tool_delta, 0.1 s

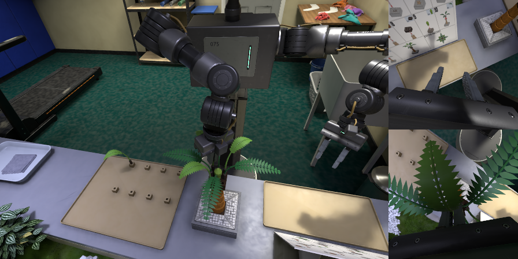R 23 534 453, -7 99 11, 85 1 52, 4. L 406 571 458, -32 91 -27, -65 0 76, 43. Base. Camera 845, -4 66 75, 100 7 0

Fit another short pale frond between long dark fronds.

R499499510500501500496 L500500501500500500500 B500500500
